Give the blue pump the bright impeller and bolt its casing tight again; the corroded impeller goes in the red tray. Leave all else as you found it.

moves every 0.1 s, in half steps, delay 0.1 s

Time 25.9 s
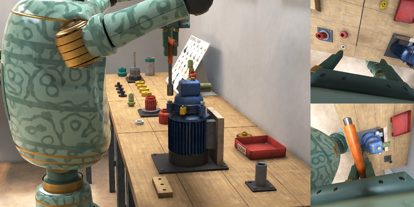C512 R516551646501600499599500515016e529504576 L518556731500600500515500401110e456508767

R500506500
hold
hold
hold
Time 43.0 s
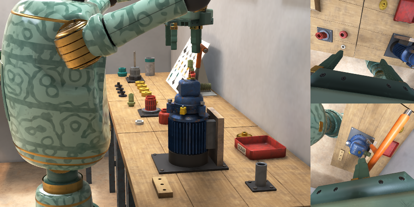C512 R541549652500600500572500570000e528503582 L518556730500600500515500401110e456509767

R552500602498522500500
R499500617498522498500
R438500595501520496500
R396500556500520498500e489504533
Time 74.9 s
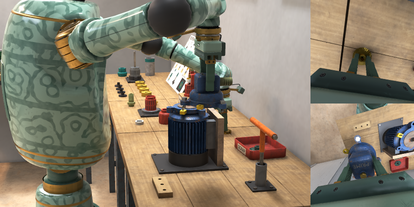C512 R539565593501600501485500599054e512512526 L569636735509600501517500401021e498551742

L498444500
L498440500
L498448500
L498462500
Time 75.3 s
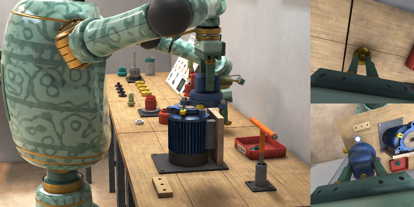C512 R539565593501600501485500599054e512512526 L569626735509600501517500401021e497547745

L498478502
hold
L498498500
hold
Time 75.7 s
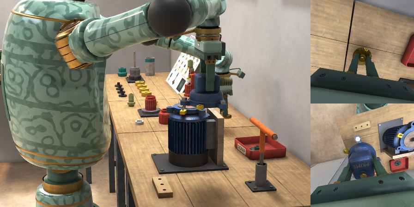C512 R539565593501600501485500599054e512512526 L569621735509600501517500401021e496544746

hold
hold
L487476478500506500500
L477454454500514500500e492464515
L468436434500520500500
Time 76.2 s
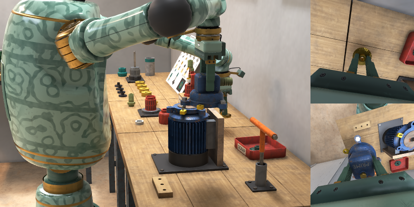C512 R539565593501600501485500599054e512512526 L567619731509600501514500401021e496543747

L460428425500522500500
L459422418500524500500
L459420418500524500500
L459420418500524502500
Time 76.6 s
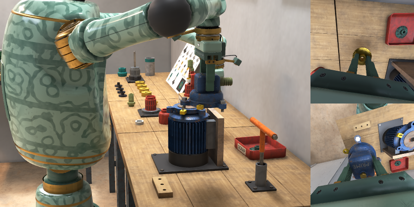C512 R539565593501600501485500599054e512512526 L559602713510600500495500400021e493531750

L457422416500524502500
L459422416500524500500
L459422416500524500500
L456428412500526502500
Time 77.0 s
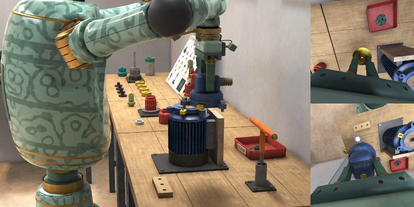C512 R539565593501600501485500599054e512512526 L552588698510600498480500402021e494524748

L453440405500526502500
L452462399498524500500
L448480394498524500500
L447490392500524500500
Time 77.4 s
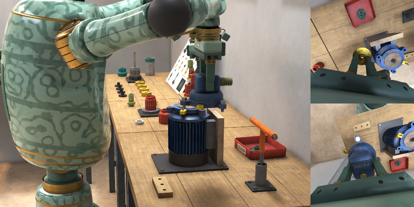C512 R539565593501600501485500599054e512512526 L543578677509600496463500407021e498516741

L448492394500524500500
L450496399498524500500
L456502412498522500500
L469514440500514500500
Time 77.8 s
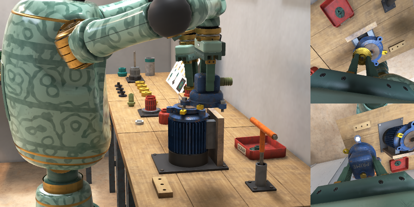C512 R539565593501600501485500599054e512512526 L532577655508600495447500415021e505512727

L484520471
L495516493
L498506502498500500500
L498500502
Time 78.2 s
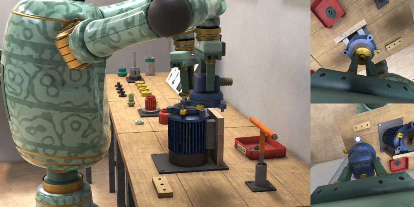C512 R539565593501600501485500599054e512512526 L530581649508600495444500417021e509514721

hold
hold
L498500502
L498506502
L500508502
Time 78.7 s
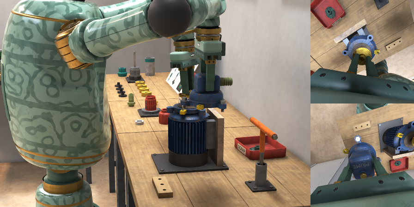C512 R539565593501600501485500599054e512512526 L530581649508600495443500418021e509514721

L500508502
L500508502
L498510502
L498510502
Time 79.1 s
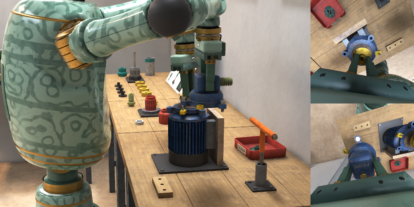C512 R539565593501600501485500599054e512512526 L530583649508600494444500417021e509516721

L496510501
L496510501
L498510502
L498508502500500502500
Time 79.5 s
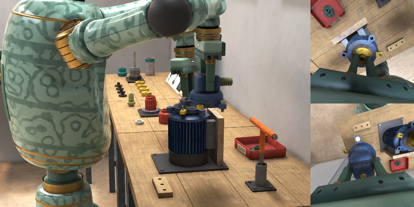C512 R539565593501600501485500599054e512512526 L530586649508600494443500417021e509518721

L498508502
L496510501
L496510501
L496512501
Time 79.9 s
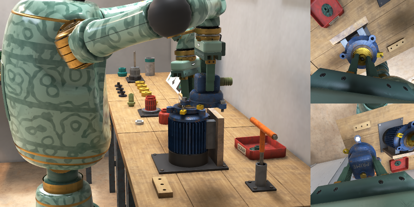C512 R539565593501600501485500599054e512512526 L530588649507600494444499417021e510519721

L496512501500500500500
L498498502
hold
hold
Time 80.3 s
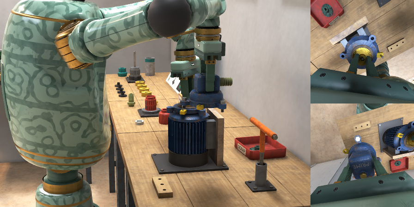C512 R539565593501600501485500599054e512512526 L530588649507600494444499417022e510519721

hold
hold
hold
L496498499500500500519
hold
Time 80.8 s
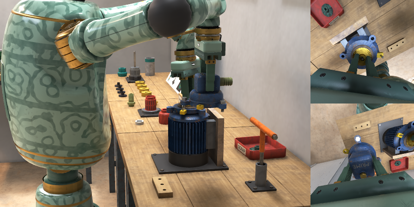C512 R539565593501600501485500599054e512512526 L530588649507600494444499417026e510519721

hold
hold
L498484502
L498456502
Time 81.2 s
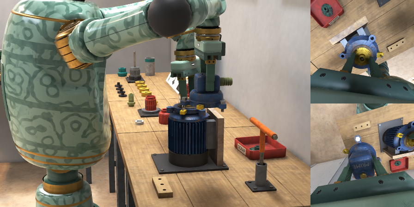C512 R539565593501600501485500599054e512512526 L530588649507600494444499417040e510519721

L492434515500496500500
L483430542502488500500
R495490515 L474444571502482502503
R491490543 L466470594501476504500
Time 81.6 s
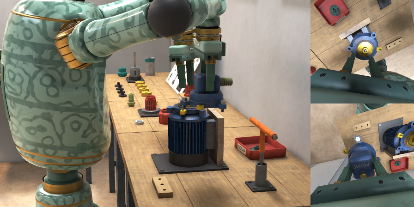C512 R539565594501600501485499599054e512512526 L527574657507600495450499413043e504509728

R487490569 L460492609501470504500
R484490587 L457500615501468504500
R483492592 L457498613501470504500
R483492594 L458498609501470504500
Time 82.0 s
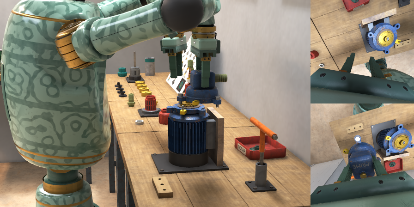C512 R537565608501600500485500599054e519511535 L520573677506600496467498405043e493507743

R483492592 L458500609501470504503
R485490595 L460500611503468505500
R485490595 L460498611503468505500
R483492594 L458498611501470506500
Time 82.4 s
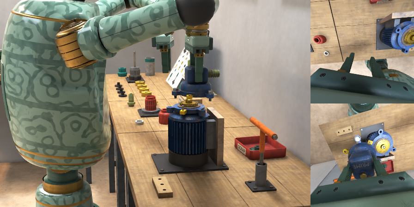C512 R534566628501600500485500599054e527509553 L512573700504600498489498401046e475510760

R483496590 L458500607501470504503
R485506581 L462500599503472505500
R488516561 L468500584503476505500
R495524528 L476500561504484503500
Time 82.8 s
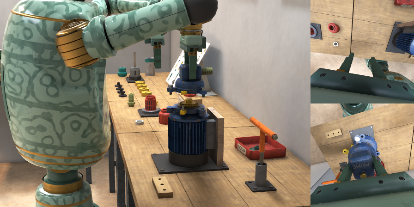C512 R531568647500600500485500599054e531510572 L504572722502600498510498401049e453518771

R499520506 L484500536502490502500
R499508496 L492498515
hold
hold
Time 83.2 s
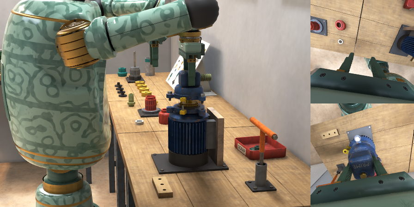C512 R531573649501600501485499599054e532513576 L502572728501600499516499401049e444523773

hold
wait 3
R498492500500500498500
R498496498501498494500
R496500497501498492500
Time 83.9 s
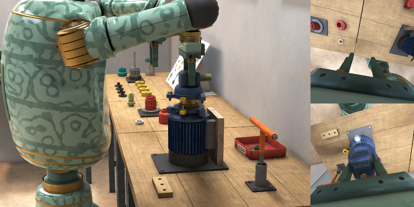C512 R531573649502600501485499599054e532513576 L502573728500600499516499401049e445522773

R496500497
R496500499
R498502500
R498504500
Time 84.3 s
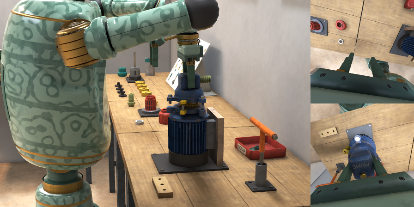C512 R530575649504600501484499599054e532513576 L502572728500600499516499401049e445522773

R498502498
R496502497
R498502500
R498502500
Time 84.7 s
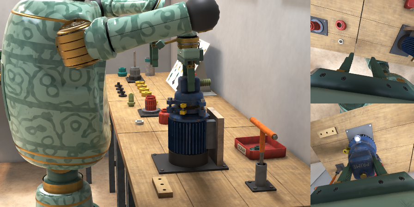C512 R530578649504600501484499599054e532515576 L502572728500600499516499401049e445522773

R498500500
R498502498
R498502500
R498504500
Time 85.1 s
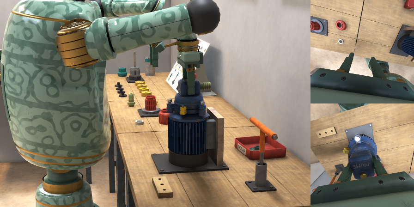C512 R531580649504600501484499599054e533517576 L502572728500600499516499401049e445522773

R496502499
R496502497
R496502497
hold
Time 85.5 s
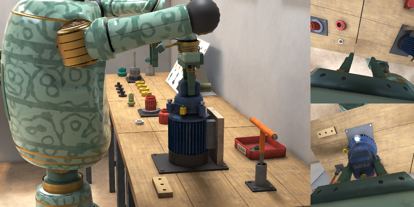C512 R531580649504600501484499599054e533516576 L502573728500600499516499401049e445522773

R498490500
hold
hold
hold
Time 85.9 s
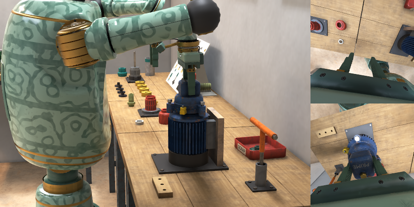C512 R531580649504600501484500599054e533516576 L502573728500600499516499401049e445523773

hold
R498498498500500500524
hold
hold
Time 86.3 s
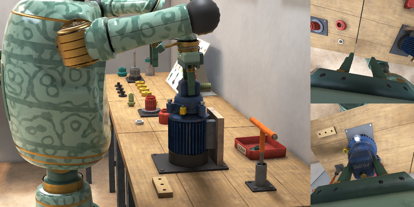C512 R531580649504600501484500599068e533516576 L502572728500600499516499401049e445522773

hold
R500496500
R498474500
R501446496500502500500
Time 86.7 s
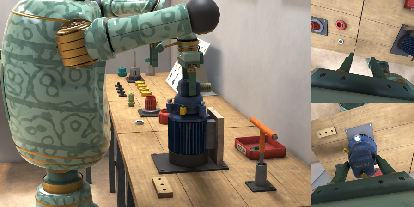C512 R531579649504600501484499599078e533516576 L502573728500600499516499401049e445522773

R510420485500508500500
R525416472500518500495
R549440449500544500500
R568472428500566502494
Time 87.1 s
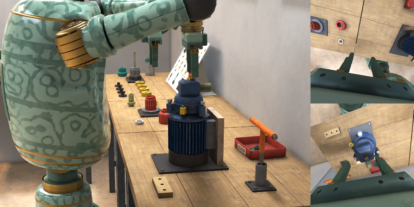C512 R534563644505600501494499600073e530508573 L501572728500600499516499401049e445522773

R578494418500574502500
R581502416500572502496
R578512418500572502500
R576522419500574500497
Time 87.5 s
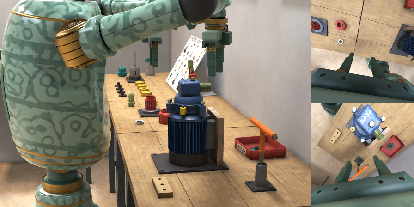C512 R551562627503600500546499589064e528508560 L502572728500600499516499401049e445523773

R574536421500572500500
R575544423502572500496
R573548425502572500500
R570550428500570500500
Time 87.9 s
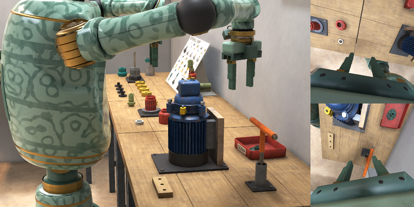C512 R567570610501600501586499552057e527514550 L502572728500600499516499401049e445523773

R556558440500556500500
R542562456500540500500
R522554475500522498500
R507538493500508498497
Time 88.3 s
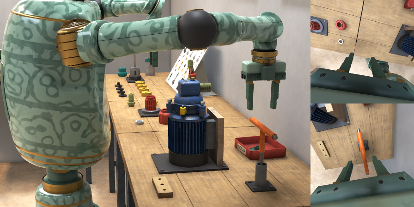C512 R578583598500600501599500516057e528522547 L502572728500600499516499401049e445523773

R500520502
R498508502
hold
hold
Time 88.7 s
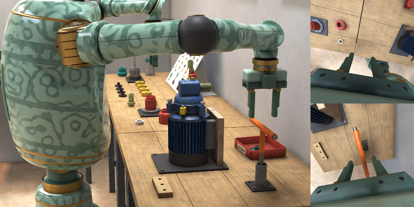C512 R579587598501600501599499515054e528525546 L502572728500600499516499401049e445522773

hold
R500498502
hold
hold
R498502500500500500492
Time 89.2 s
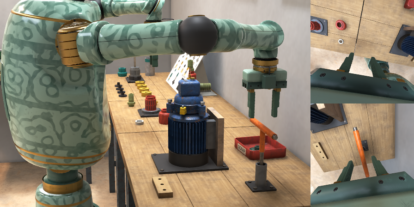C512 R579587598501600501599499515054e528525546 L502572728500600499516499401049e445522773

R500526500
R502552500500498500488
R502568498
R500570498500500500496
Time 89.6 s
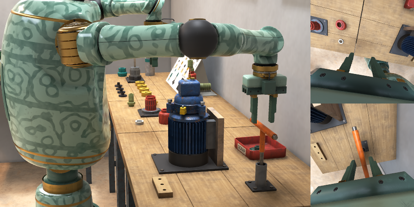C512 R579592599501600501599499516038e529528547 L502572728500600499516499401049e445522773

R498560500
R498540502500500498500
R500520500
hold
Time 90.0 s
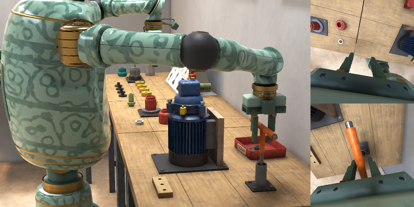C512 R579606598501600501599499516034e529535548 L502572728500600499516499401049e445522773

hold
R498498500500500500466
hold
hold
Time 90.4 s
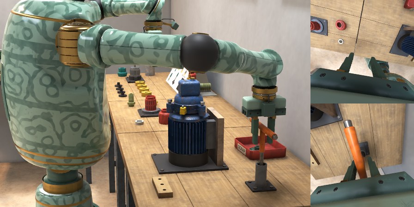C512 R579606598501600501599499516017e529535547 L502572728500600499516499401049e445522773

hold
R500494500
R500470500
R500442500
R498422502
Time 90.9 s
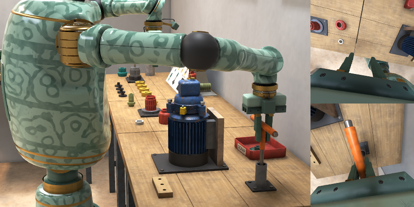C512 R579600598501600501599499516016e529532547 L502572728500600499516499401049e445522773

R498418500
R500430500
R500448500
R500470500
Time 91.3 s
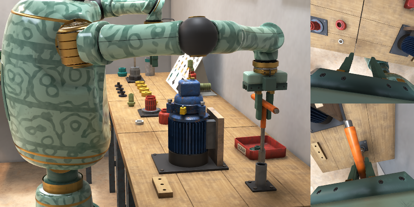C512 R579586598501600501599499516016e528525547 L502572728500600499516499401049e445522773

R498486500
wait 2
R500498500
hold
R496494501
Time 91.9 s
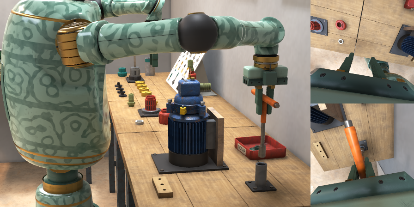C512 R579584598501600501599499516016e528524547 L502572728500600499516499401049e445522773

R484474514500506500500
R469450527500510500500
R457428542498514500500e497468508
R449414550500518500500
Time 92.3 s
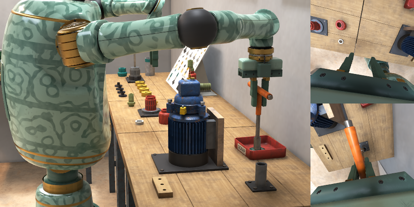C512 R575578602501600501599499511016e528521547 L502572728500600499516499401049e445522773

R445408554500520500500
R443410553500518502500
R442412555500518502500
R437418561500520500500
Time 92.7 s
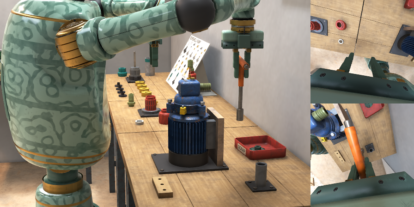C512 R562557615501600500600499495016e527510552 L502572728500600499516499401049e445522773

R430440568500520500500
R423462573500520500500
R423484573500520500500
R430500568500518500500
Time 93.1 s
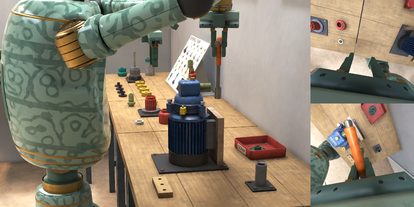C512 R548548628501600500598499482016e527505559 L502572728500600499516499401049e445522773

R452514547502512502500
R476522522
R493516507
R498508500
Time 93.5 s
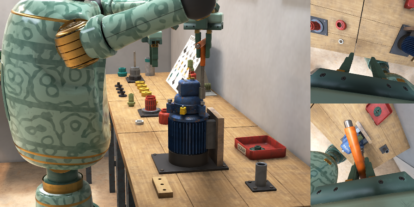C512 R540551637500600500597500475016e529506566 L502572728500600499516499401049e445522773

hold
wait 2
R500498500
R500500500
R500504500
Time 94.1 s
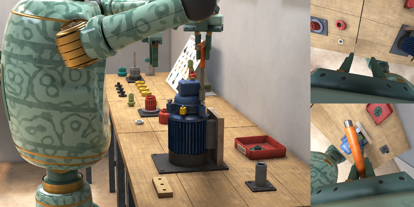C512 R540552637500600501597500475016e529507566 L502572728500600499516499401049e445522773

R500508500
R500510500
R498510500
R498508500
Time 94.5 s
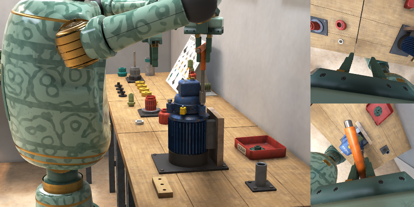C512 R540555637501600501597500475016e530509566 L502572728500600499516499401049e445522773

R498508500
R498508500500508500500
R498504500500548500500
R500500498500590500500e508520499
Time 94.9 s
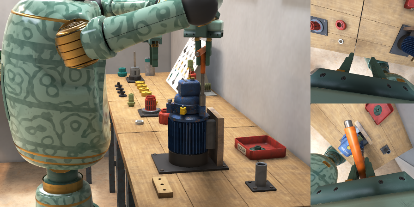C512 R540557637501600501595499468016e530510566 L502572728500600499516499401049e445522773

R500498498500612500500
R498500498500610500520
R498498500500570500500
R498498500500526500500
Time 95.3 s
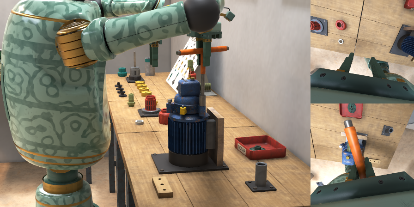C512 R540557637501600500547500412030e531514566 L502572728500600499516499401049e445522773

hold
hold
hold
R498462500
R494424499
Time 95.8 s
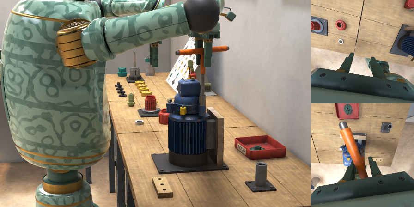C512 R540556637501600500543500410036e532514566 L502572728500600499516499401049e445522773

R484408499
R469420503
R444454517
R431490535
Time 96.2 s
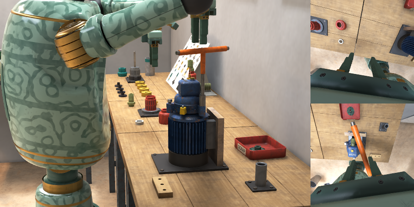C512 R536539637501600501543500410036e528504567 L502572728500600499516499401049e445522773

R464522561
R516542578500500500464
R569548562
R603540527e509528532
